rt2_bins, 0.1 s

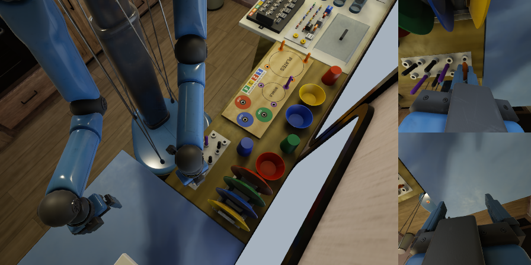R 399 -432 943, 0 0 -100, 0 -100 0, 94. L 476 -143 857, 0 0 -100, -8 -100 0, 12. Base. Camera 644 -232 1671, -32 24 -91, 66 75 -3

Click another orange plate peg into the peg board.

0 128 128 128 128 128 128 0 127 140 139 128 128 131 255 128 128 128
